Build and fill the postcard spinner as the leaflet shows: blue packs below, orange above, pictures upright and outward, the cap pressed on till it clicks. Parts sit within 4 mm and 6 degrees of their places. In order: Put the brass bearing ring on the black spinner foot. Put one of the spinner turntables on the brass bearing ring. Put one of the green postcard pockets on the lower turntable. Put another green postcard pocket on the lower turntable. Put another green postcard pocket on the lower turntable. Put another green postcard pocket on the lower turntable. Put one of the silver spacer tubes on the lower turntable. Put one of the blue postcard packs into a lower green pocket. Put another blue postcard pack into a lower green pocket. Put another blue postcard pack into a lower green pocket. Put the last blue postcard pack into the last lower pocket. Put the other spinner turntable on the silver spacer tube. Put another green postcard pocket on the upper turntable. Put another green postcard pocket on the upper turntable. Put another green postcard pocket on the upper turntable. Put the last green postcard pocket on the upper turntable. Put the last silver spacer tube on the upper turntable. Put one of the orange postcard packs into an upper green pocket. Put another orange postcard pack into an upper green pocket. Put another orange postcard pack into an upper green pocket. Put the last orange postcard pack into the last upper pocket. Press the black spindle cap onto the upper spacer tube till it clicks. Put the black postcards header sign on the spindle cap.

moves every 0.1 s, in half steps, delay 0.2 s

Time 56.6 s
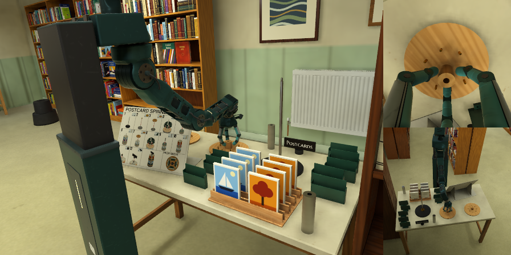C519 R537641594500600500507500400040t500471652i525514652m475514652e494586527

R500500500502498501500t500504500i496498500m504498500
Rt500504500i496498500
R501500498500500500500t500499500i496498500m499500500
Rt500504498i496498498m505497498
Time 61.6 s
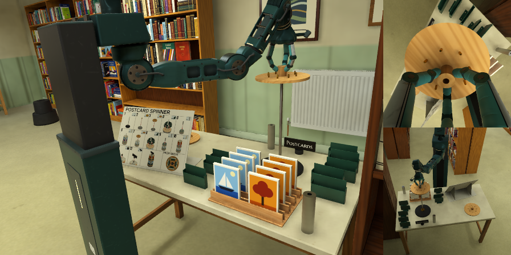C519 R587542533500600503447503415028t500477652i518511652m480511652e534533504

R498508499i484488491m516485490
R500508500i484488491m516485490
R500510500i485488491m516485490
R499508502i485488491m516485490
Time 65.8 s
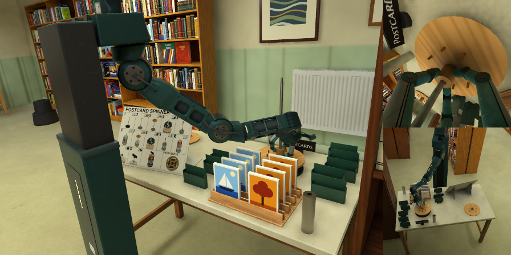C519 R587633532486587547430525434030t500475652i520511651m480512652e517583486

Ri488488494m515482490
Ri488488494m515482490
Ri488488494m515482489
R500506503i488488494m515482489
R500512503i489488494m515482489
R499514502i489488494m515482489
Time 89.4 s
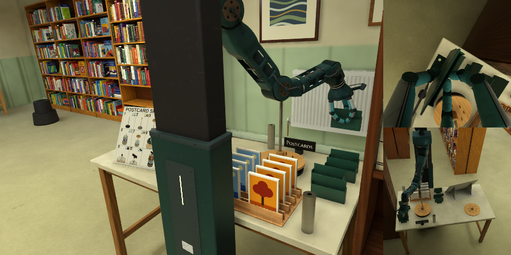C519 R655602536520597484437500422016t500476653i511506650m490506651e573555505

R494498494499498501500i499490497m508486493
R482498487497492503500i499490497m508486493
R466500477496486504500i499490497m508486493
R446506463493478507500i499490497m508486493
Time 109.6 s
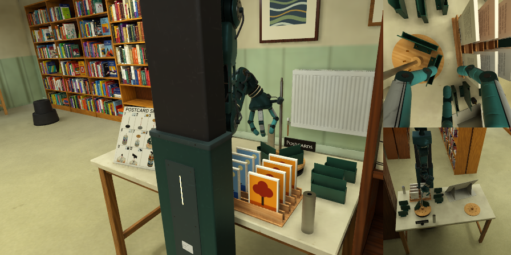C519 R564603517502597477401498486048t500468652i528516652m472516652e520573473

R486512466514566506500
R496514482518566501500
R507514496523564497500
R518512507524562493500
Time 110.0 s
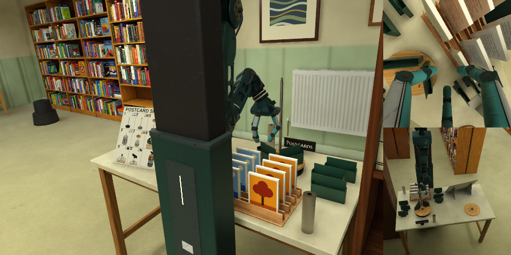C519 R560606510488599490406492532048t500468652i528516652m472516652e516572471

R527510513527562490500
R535508516527562487500
R542506517528560486500
R551502517531560483500
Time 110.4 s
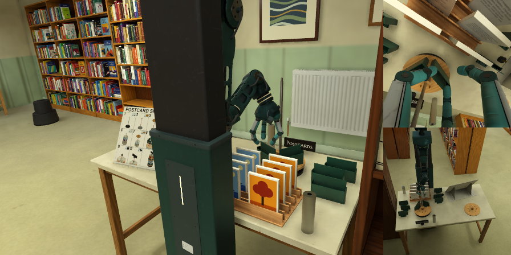C519 R566608513496599514429487569048t500468652i528516652m472516652e514572472

R555498516531560480500
R559494511531558480500
R561490507531558480500
R562486503531558480500
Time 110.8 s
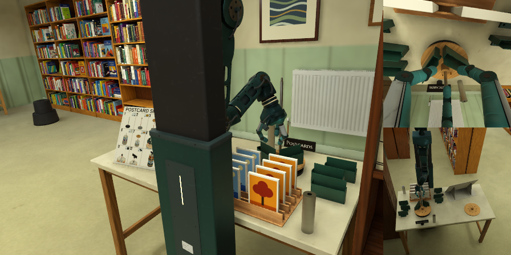C519 R578608516518593533461476589048t500468652i528516652m472516652e513572473

R561484499531558480500
R564482493531558480500
R561478487533558479500
R559476483533558479500
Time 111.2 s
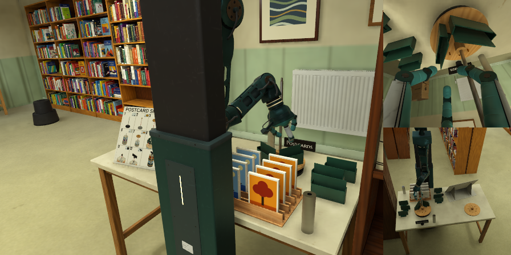C519 R592605516546580539496458591048t500468652i528516652m472516652e513572475

R557474478533558479500
R554474472533558479500
R550474468534558480500
R544474465535558482500
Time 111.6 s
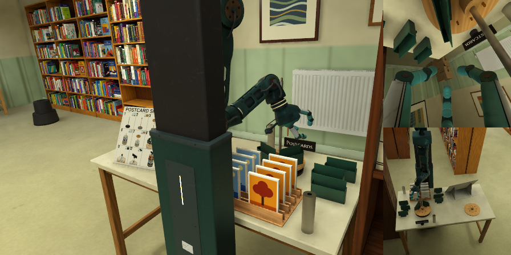C519 R606598511575560529526434571048t500468652i528516652m472516652e512572476

R540474461535556482500
R537478458535556482500
R533480456535556485500
R527482453537556486500
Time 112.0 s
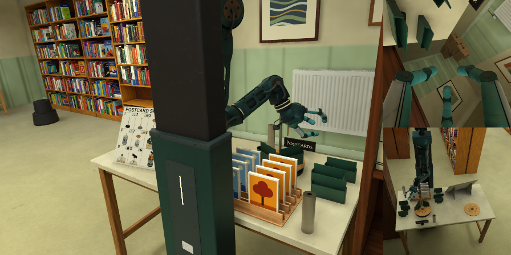C519 R614593503588545511538417542048t500468652i528516652m472516652e513572477

R521486453537556486500
R517490452538558485500
R513494453540556486500
R509498455540556489500
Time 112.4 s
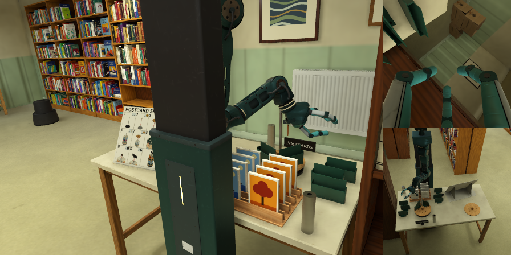C519 R619590492592536484537407501048t500468652i528516652m472516652e514573479

R507504459540556492500
R504512465541554493500
R503518469542554494500
R503528475544554499500
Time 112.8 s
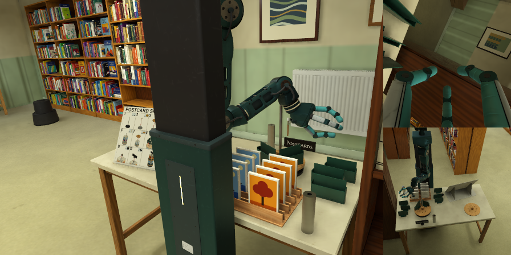C519 R620591483583539459523411462048t500468652i528516652m472516652e517573480

R504536484544552504500
R510546499545548511500
R518554513547544519500
R530560530544534527500
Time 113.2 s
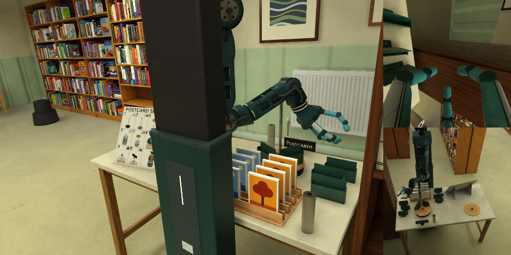C519 R621599479563556446504428430048t500468652i528516652m472516652e524573483

R541560547541518535500
R551552562538500541500
R558540569537484545500
R554530568532474541500
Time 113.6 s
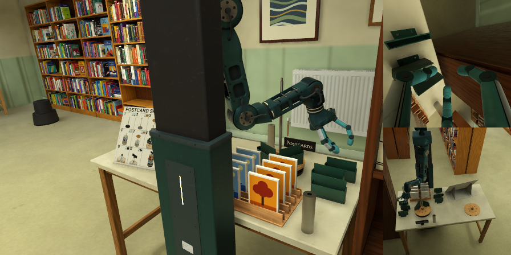C519 R628612488538583458506453412048t500468652i528516652m472516652e544571486

R541522555527474530500
R525522540520480520500
R513522521511488511500
R506518509507494504500
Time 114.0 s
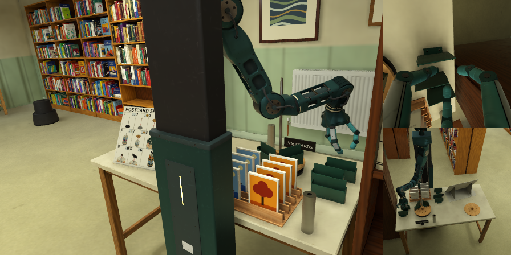C519 R637618501521596480530475408048t500468652i528516652m472516652e564563488

R500510503
hold
hold
R500500500
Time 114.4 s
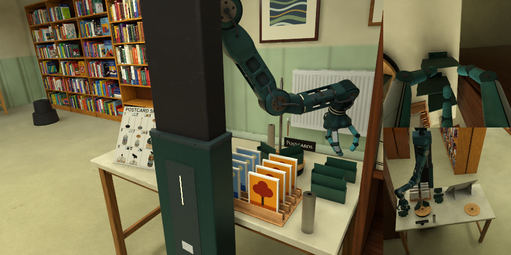C519 R637620502520597484532478408048t500468652i528516652m472516652e566562488

R501508501
R503520503497498500500
R504536504
R503554503
R501562501
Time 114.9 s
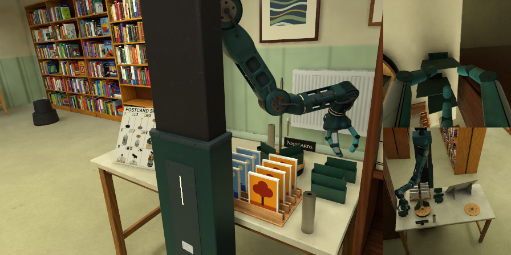C519 R638625503520596483533477409048t500468652i528516652m472516652e567562488

R500558500
R500548500
R499540499t500505499i495497499m506497499
R500528500t500502500i499499500m501499500
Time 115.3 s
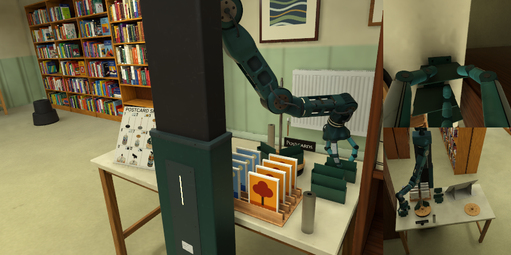C519 R638636503520596483533477409048t500468652i528516652m472516652e569561488

R500516500t500503499i496498499m504498499
R500508500t500508498i490494497m510494497
Rt500501500i499499500m501499500
Rt500504499i495497498m505497498
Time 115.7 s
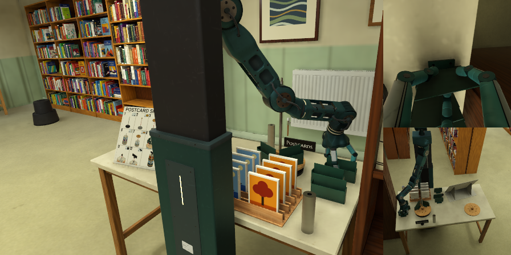C519 R638641503520596483533477409041t500471652i525514652m475514652e570560489

Rt500496502i505503502m495503502
hold
R500502500t500502501i500500502m501500502
hold
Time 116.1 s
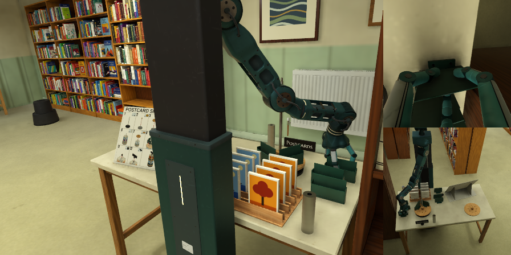C519 R638641503520596483533477409035t500473652i522513651m478513651e570560489

R500502500t500505500
Rt500505500i496498500m505497500
Rt500505500i496498500m504497500
Rt500505500i496498500m505497500
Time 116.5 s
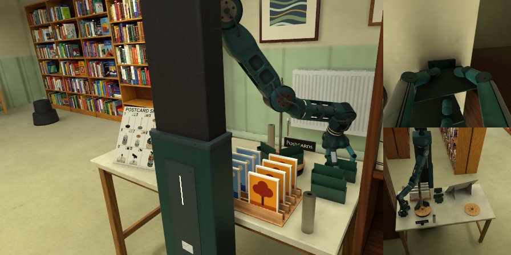C519 R638642503520596483533477409031t500477652i521512652m480512653e570560489

Rt500499500i496497500m500500499
Ri495497500m500500499
Ri495497499
Ri494497499
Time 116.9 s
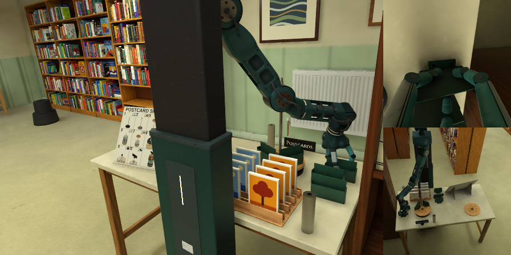C519 R638641503520596483533477409027t500478653i518510653m480512653e570560489

Rt500505498i495497497m506497497
Rt500511496i488493493m513492494
Rt500515493i482490488m520488489
R500492500t500513494i482490489m520488489
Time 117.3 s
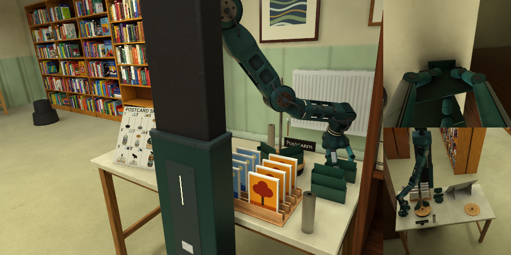C519 R638642503520596483533477409022t500481651i514508652m480511652e570560489

R500478500
R501454501
R506428503500500497500
R514404509500498489500
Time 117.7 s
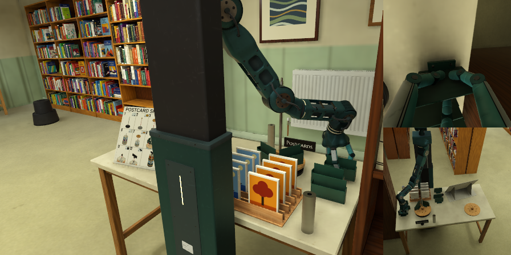C519 R638637503520596483533477409016t500486649i511506650m480512652e569561488

R521390513499496479500
R527382518497494472500
R530380521497492466500
R530380524496490462500
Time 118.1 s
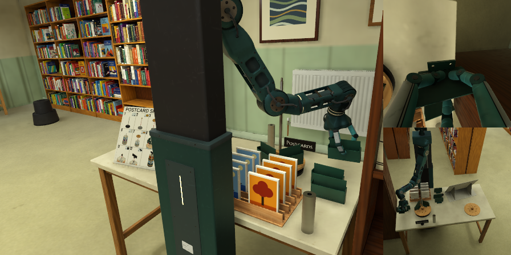C519 R643611506537592483532471410016t500487649i511506650m479512652e564563489

R524380524496490459500
R517378523494490455500
R510376518493490450500
R504376513489490446500
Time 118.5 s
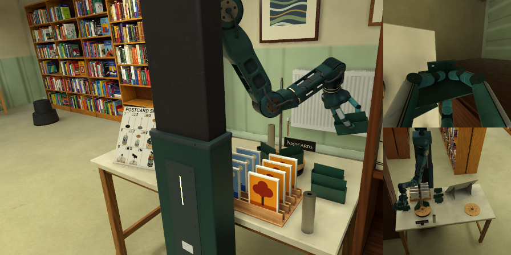C519 R648589510561578484528460413016t500487649i511506650m479512652e560565491

R499376507482490445500
R496380501475488443500
R496384496466488443500
R494394491458488446500
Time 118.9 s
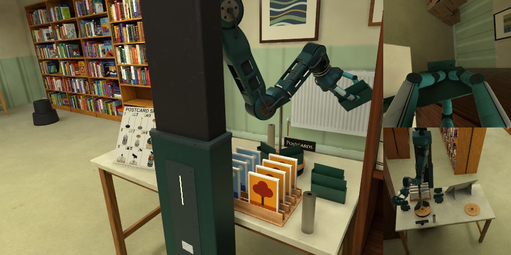C519 R649562512587546483516441421016t500487649i511506650m479512652e554567492

R494402494453490450500
R494408500449490455500i487492492
R494410506445490459500
R493414513442490462500
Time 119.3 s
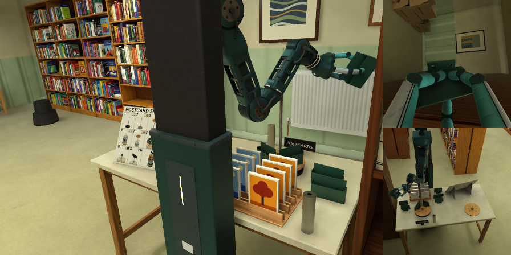C519 R648537511599501483493414450016t500487649i510506650m479512652e549569493

R490416518439492464500
R489420525438494469500
R487426532436494473500
R486434540435494477500
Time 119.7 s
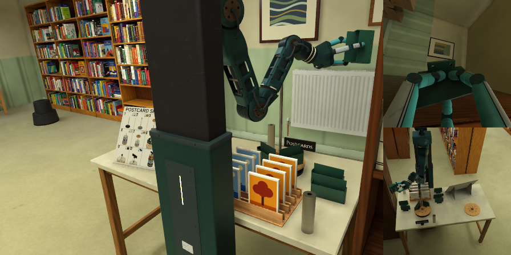C519 R646520515597475493474405485016t500487649i510506650m479512652e549569496

R486440545434494481500
R487450549432494486500
R487460552432494488500
R487472555432496491500
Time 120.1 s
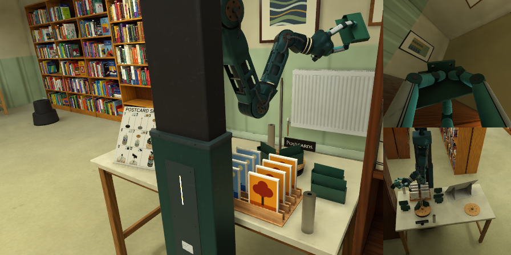C519 R643507524592464513461412529016t500487649i510506650m479512652e552567501

R487480555432496497500
R487494558432494503500
R487510561431492507500
R487528561432488511500
